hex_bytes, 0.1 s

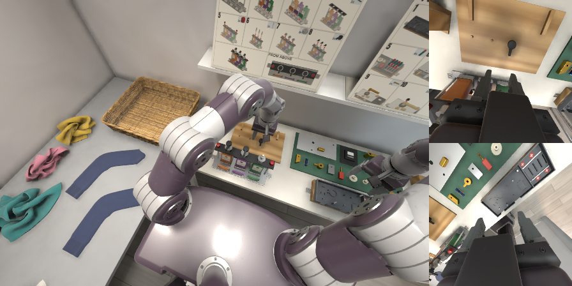R 523 603 194, 0 100 1, 59 1 -80, 74. L 210 693 437, -1 100 -1, 94 1 -34, 40. Base. Camera 819, 0 86 51, 100 0 0

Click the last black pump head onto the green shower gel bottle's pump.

8008008008008008003728B18388B780080080093A800800800
